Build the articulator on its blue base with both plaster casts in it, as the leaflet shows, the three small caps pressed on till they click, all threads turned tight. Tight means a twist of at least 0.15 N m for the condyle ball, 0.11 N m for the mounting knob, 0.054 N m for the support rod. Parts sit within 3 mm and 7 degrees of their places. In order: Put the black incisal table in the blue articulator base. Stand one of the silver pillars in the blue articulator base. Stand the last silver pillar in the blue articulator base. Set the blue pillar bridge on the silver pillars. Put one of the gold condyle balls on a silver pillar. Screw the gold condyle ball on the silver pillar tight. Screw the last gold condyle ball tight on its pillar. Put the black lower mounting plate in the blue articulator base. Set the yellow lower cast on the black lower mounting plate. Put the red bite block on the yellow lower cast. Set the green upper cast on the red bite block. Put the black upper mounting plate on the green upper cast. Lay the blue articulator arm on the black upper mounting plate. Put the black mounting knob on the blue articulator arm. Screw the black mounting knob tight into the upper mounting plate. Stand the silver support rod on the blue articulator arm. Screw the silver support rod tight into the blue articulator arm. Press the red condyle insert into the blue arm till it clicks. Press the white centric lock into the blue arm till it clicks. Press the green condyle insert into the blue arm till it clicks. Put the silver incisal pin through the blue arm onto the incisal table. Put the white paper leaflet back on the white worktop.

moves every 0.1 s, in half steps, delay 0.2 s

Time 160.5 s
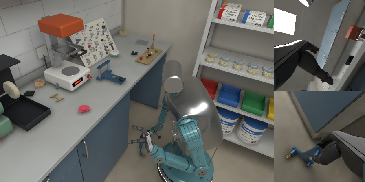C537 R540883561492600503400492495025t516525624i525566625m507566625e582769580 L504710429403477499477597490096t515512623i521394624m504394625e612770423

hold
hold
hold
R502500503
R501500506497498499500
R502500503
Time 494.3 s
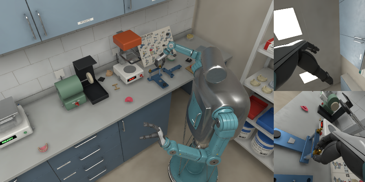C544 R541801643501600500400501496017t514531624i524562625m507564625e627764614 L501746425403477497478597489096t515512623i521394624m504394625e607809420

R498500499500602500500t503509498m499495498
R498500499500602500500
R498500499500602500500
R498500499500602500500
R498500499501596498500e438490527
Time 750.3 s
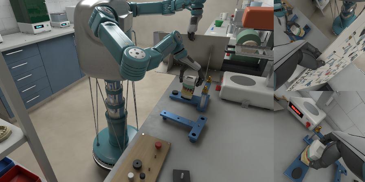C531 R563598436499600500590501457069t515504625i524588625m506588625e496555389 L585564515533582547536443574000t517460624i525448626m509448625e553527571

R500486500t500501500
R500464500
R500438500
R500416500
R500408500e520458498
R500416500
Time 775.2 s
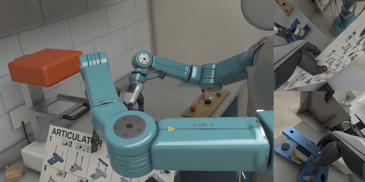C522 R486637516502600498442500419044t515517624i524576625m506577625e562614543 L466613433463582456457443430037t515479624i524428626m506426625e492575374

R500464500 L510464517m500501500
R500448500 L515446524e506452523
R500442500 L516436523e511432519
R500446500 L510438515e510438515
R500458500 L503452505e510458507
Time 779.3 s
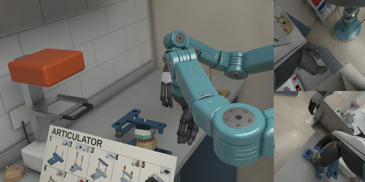C522 R521621516503600498451500413044t515517624i524577625m506577625e589607551 L526626450466586462455450426036t515479624i524428626m506428625e542590384

L599566545527504490500e540608504
L600550544530500491500e546604502
L595534540532498490500e552596500
L586520534532494490500e556586496
L576508527531492488500e556574496
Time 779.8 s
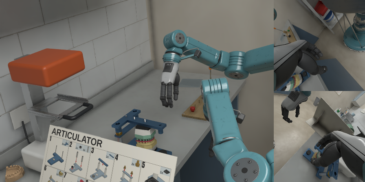C522 R521621516503600498451500413044t515517624i524577625m506577625e589607551 L552644464472595487450474417036t515479624i524428626m506428625e553618385

L565500522526492489500e554562496
L552496517523492491500e548550498
L539494514519492492500e540538498
L527494507513494493500e529528499
L515494504508496497500
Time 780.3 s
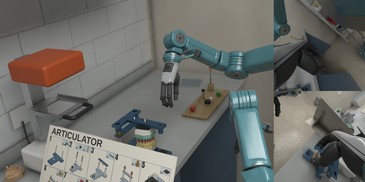C522 R521621516503600498451500413044t515517624i524577625m506577625e589607551 L570645471481598510455500411036t515479624i524428626m506428625e567634385

hold
hold
L500502500
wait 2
L500500500502500499500
L498496504506500498500
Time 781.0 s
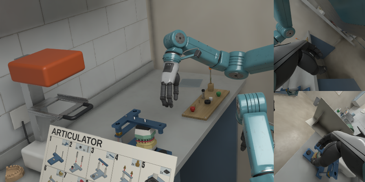C522 R521621516503600498451500413044t515517624i524577625m506577625e589607551 L573644473482597514458505410036t515479624i524428626m506428625e569636385

L495492506512498499500
L493488510518498497500
L488482514525498497500e504506475
L483476514530496498500e506504467
L477470512536492499500e509508461
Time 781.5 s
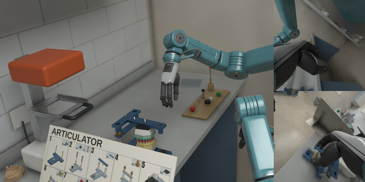C522 R521621516503600498451500413044t515517624i524577625m506577625e589607551 L572641475484595527459518411036t515479624i524428626m506428625e570637382

L470462509542490500500e514512458
L463452507547490501500e516512454
L454442498551486503500e518508450
L449436487553482506500e522508445
L444430476554478510500e524506444
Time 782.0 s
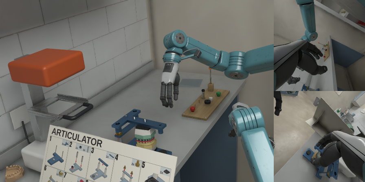C522 R521621516503600498451500413044t515517624i524577625m506577625e589607551 L562629478479577560467552421036t515479624i524428626m506428625e574639370

L439424463557476514500e525504443
L436418448556472516500e527500439
L436414431556468519500e527498439
L438412417554466520500e530494439
L444414405552464522500e530492442
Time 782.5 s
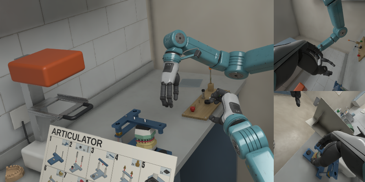C522 R521621516503600498451500413044t515517624i524577625m506577625e589607551 L545606467453535581472581449036t515479624i524428626m506428625e581639354

L452416395552464524500e528488443
L462422389549464524500e529488447
L467428386545460522500e528484453
L477434386541462523500e526482454
L487440386538464522500e523482459
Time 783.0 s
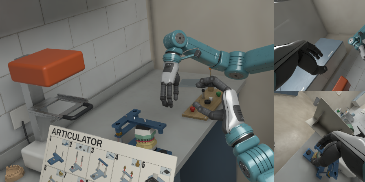C522 R521621516503600498451500413044t515517624i524577625m506577625e589607551 L533582437426487566465591478036t515479624i524428626m506428625e588636339

L495446393537468520500e520484463
L502456403533470518500e518484470
L506462412528472515500e516484474
L508470425524476513500e514486478
L507476438518480512500e510488483
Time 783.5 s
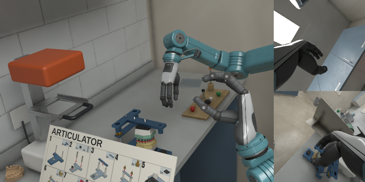C522 R521621516503600498451500413044t515517624i524577625m506577625e589607551 L532567408416457534453588494036t515479624i524428626m506428625e594630329

L508482453514486510500e508490487
L506488467512490506500e505494494
L503494480508494504500e502498499
hold
L500500500
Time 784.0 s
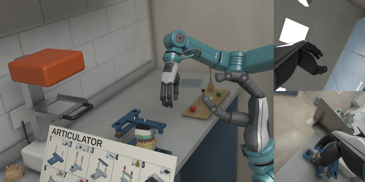C522 R521621516503600498451500413044t515517624i524577625m506577625e589607551 L534563396417448518446584499036t515479624i524428626m506428625e596627326

hold
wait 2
L500500500e517528520
Le535556546
Le544566562
Le543560567
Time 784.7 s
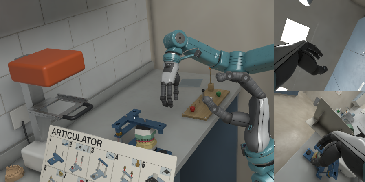C522 R521621516503600498451500413044t515517624i524577625m506577625e589607551 L534563396417447518446584499036t515479624i524428626m506428625e599633330

Le538552571
Le534544572
Le529536568
Le524528564
Le521524561
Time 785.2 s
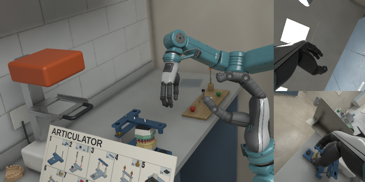C522 R521621516503600498451500413044t515517624i524577625m506577625e589607551 L534563396417447518446584499036t515479624i524428626m506428625e609647349

Le518520559
Le515516556
Le513512552
L500500500e510508542
hold
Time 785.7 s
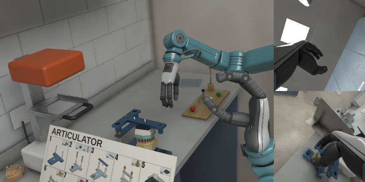C522 R521621516503600498451500413044t515517624i524577625m506577625e589607551 L534563396417447518446584499036t515479624i524428626m506428625e613652365

hold
hold
R500500500502500503500t500501500
R502500499503500505500t500506500i500498500m500498500
Rt500501500
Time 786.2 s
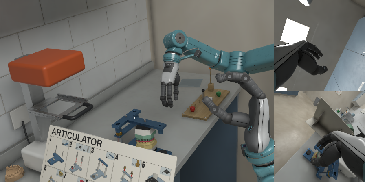C522 R521621516502600499451500413044t515517624i524577625m506577625e590607551 L534563396417447518446584499036t515479624i524428626m506428625e614652368

R500500500501500502500t500505500i500497500m500497500
Rt500498500i500499500m500499500
hold
Ri500501500m500501500
R499500506
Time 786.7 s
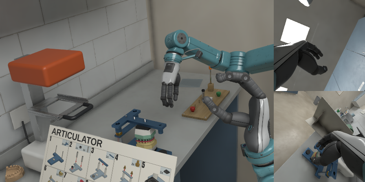C522 R521621516500600500451500413039t515520624i524574625m506574625e590608552 L534563396417447518446584499036t515479624i524428626m506428625e614652368

R498502518498504501500
R498506536497508502500e512512503
R500512554495512503500e518522502
R502520572495516503500e527524503 L500500500
R509526592496522505500e535524507
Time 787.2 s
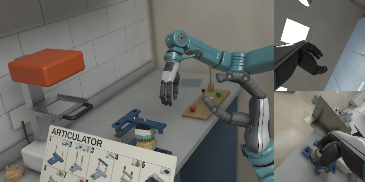C522 R520623523498600498446497416041t515519624i524575625m506575625e592610552 L534563396417447518446584499036t515479624i524428626m506428625e613652368

R520532606498524504500e540528508
R532538620497526502500e546528509
R544544631498528501500e550526508
R561550636500530500500e555526508
R577552635500532497500e557524508
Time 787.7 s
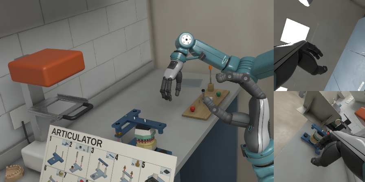C522 R526632553494600494429492431041t515519624i524575625m506575625e604617555 L534563396417447518446584499036t515479624i524428626m506428625e614652368

R589552628502530496500e557518508
R598548619504528495500e556514506
R601544607505526494500e553510506
R598538592505524494500e549508507
R591530575505520494500e542504504
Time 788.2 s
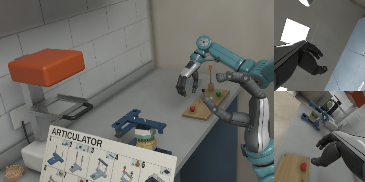C522 R550645587496600497412495452041t515519624i524575625m506575625e619622557 L534563396417447518446584499036t515479624i524428626m506428625e614652368

R579524559504516492500e535502504
R560516543504512495500e527500503
R539512526502508496500e518500502
R519504513e508498501
hold
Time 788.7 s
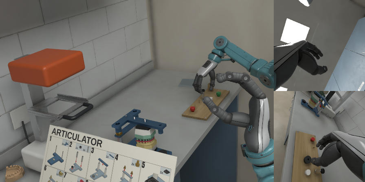C522 R568651602499600500406499465041t515519624i524575625m506575625e628622558 L534563396417447518446584499036t515479624i524428626m506428625e613652368

R500500500
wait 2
R500512500
R500522500
R500526500
R500520500
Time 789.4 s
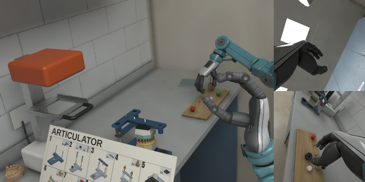C522 R569653602500600500406500465041t515519624i524575625m506575625e628623558 L534563396417447518446584499036t515479624i524428626m506428625e613652368

hold
hold
hold
R500522500
R498542501500502500500
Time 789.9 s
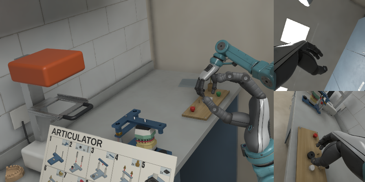C522 R569656602500600500406500465041t515519624i524575625m506575625e628624557 L534563396417447518446584499036t515479624i524428626m506428625e613652368

R498548501
R500540500
R500524500
hold
hold
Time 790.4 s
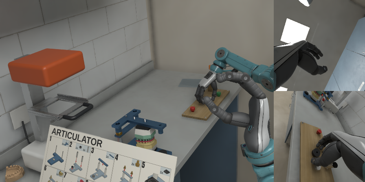C522 R569666603500600500406500466041t515519624i524575625m506575625e628626555 L534563396417447518446584499036t515479624i524428626m506428625e613652368

R500500500
Rt500503500i500498500m500497500
Rt500508500i500492500m500492500
Rt500512500i500489500m500488500
Rt500511500i500488500m500489500
Rt500501500i500499500m500499500
Rt501507498i499498499m500498498
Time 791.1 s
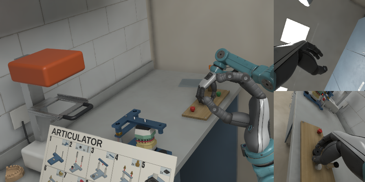C522 R569667603500600500406500466023t515527625i524566626m506565626e628626555 L534563396417447518446584499036t515479624i524428626m506428625e613652368

Rt502515495i499495498m500495497
Rt502518494i499492497m500493496
R500496500t501518495i499489497m500491497
R500478500
R500454500
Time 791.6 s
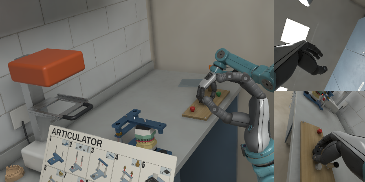C522 R569666603500600500406500466021t515530624i524566625m507565624e628626555 L534563396417447518446584499036t515479624i524428626m506428625e613652368

R500428500500502500500
R500408500500506500500
R500398500500506500500
R500394500500506500500e510462527
R500392500500508500500e519448533
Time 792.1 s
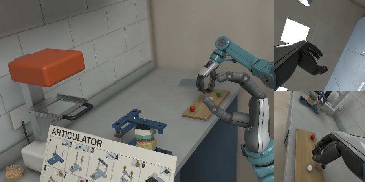C522 R569646603500600500405500469021t515529624i524565625m507564625e629621559 L534563396417447518446584499036t515479624i524428626m506428625e613652368

R500392500500508500500e528436536
R500392500498506501500e523430535
R496394498498506501500e507434530
R476404490498506501500
R452420481500506500500
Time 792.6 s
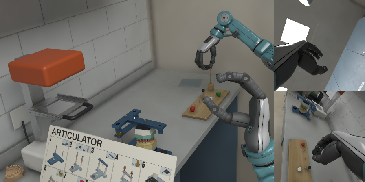C522 R569617602500600500403500475021t515529624i524565625m507564625e633605568 L534563396417447518446584499036t515479624i524428626m506428625e614652368

R425452470500508500500
R407482463498508501500
R400500461498506501500t503518494
R398502460500506503500
R395502460500508503500
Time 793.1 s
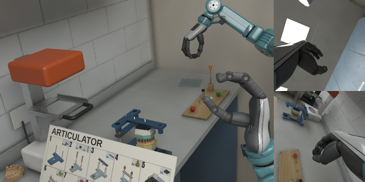C522 R549606594501600500402501482021t515529624i524565625m507564625e625593571 L534563396417447518446584499036t515479624i524428626m506428625e614652368

R394500458501508502500
R395500457501506502500
R396500459501506502500
R396500459501506502500
R399500459501506502500
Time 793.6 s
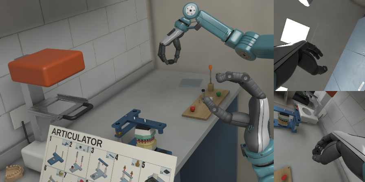C522 R522606582501600500401501488020t516529624i524565625m507564625e601593564 L534563396417447518446584499036t515479624i524428626m506428625e614652368

R413500464501506502500
R430500471
R461502484501502502500
hold
R500500500
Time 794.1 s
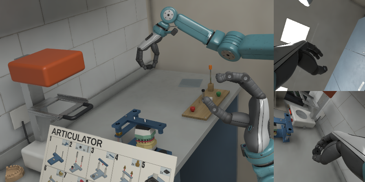C522 R502605574501600500400501493020t516529624i524565625m507564625e585588555 L534563396417447518446584499036t515479624i524428626m506428625e614652368

R500500500501500502500
hold
hold
B501500501
B504502511
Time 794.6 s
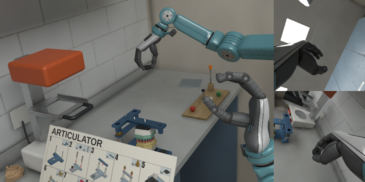C522 R502606574500600500400500493020t516529624i524565625m507564625e585589555 L534563396417447518446584499036t515479624i524428626m506428625e613652368

B510506528
B515510544
B518512553
B518511553
B515509545
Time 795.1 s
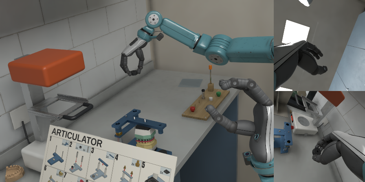C522 R479606553500600500402500481020t516529624i524565625m507564625e564589544 L533563380415448508447584492036t515479624i524428626m506428625e616652362

B510506529
hold
hold
hold
Rt501517495i498489497
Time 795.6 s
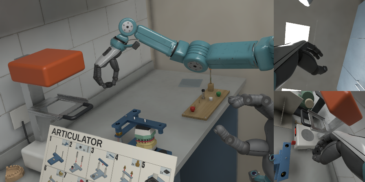C522 R464606536500600501404500472020t516529624i524565625m507564625e550589535 L534563369415447500448584487036t515479624i524428626m506428625e618652358

hold
hold
hold
hold
hold
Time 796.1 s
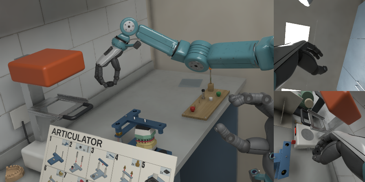C522 R465606536500600500404500472021t516529624i524565625m507564625e550589535 L534563369415447500448584487036t515479624i524428626m506428625e618652359

R512500489500484500500
R524500478500468500500
R529500475500462500500
R529500475500460500500
R527500473499460498500
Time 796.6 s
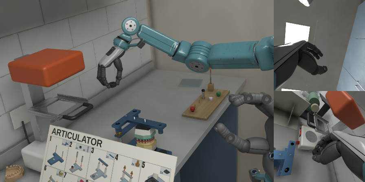C522 R469606532499600501411500454021t516529624i524565625m507564625e551590536 L534563369415447500448584487036t515479624i524428626m506428625e618652359

R527500473499462498500
R527498473500462500500
R529500475500462500500
R527500473499462498500
R527500473499460498500
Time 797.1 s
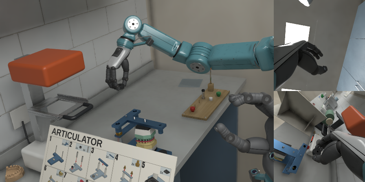C522 R476606526499600501433500425021t516529624i524565625m507564625e552591537 L534563369415447500448584487036t515479624i524428626m506428625e618652359

R527500473499460498500
R529500475499462498500
R529500475500462500500e500494503
R527500473500462500500e504486509
R529500475499462498500m499493498e504484509
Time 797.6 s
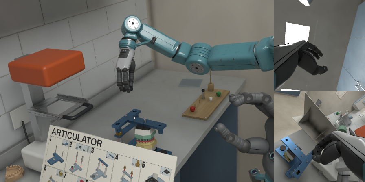C522 R484606518499600500465500406021t516529624i524565625m507564625e551591536 L534563369415447500448584487036t515479624i524428626m506428625e618652359

R529504475499462498500e503486508
R527510476500462500500e500488507
R524516478500462500500e501488504
R519522482499462498500e500488500
R514528485499462498500e495488496
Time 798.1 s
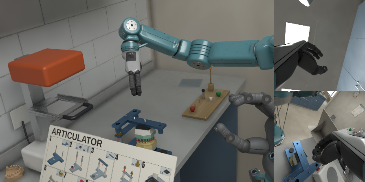C522 R492608512499600500500500400021t515529624i524565625m506564625e552588538 L534563369415447500448584487036t515479624i524428626m506428625e618652359

R510536490500462500500e490492493
R505538497500462500500e485490486
R502538499500462500500e480490480
R500538500500464500500e481494477
R500538500500470500500
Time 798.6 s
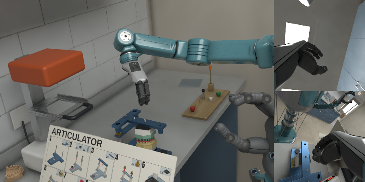C522 R494617510500600500536500407021t515529624i524565625m506564625e549585535 L534563369415447500448584487036t515479624i524428626m506428625e618652359

R499534498500480500500
R500522500
R500508500502498499500
hold
hold
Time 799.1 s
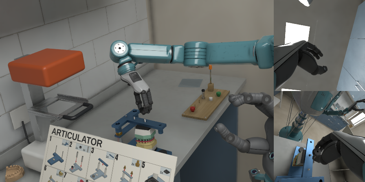C522 R494624510500600500550500413021t515529624i524565625m506564625e547586531 L534563369415447500448584487036t515479624i524428626m506428625e618652359

R500510500
R501522502
R501526502
R500522500500500497500
R500514500
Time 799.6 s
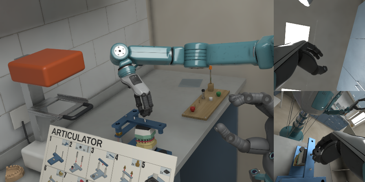C522 R494628510501600500550500413021t515529624i524565625m506564625e547588531 L534563369415447500448584487036t515479624i524428626m506428625e618652359

hold
hold
hold
R498500501
R498502501500500503500t500517494
R500506500
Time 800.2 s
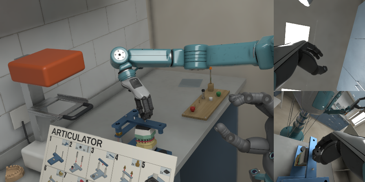C522 R494629510502600500550500413021t515529624i524565625m506564625e546588530 L534563369415447500448584487036t515479624i524428626m506428625e618652359

R500510500
R500510500
R500510500
hold
hold
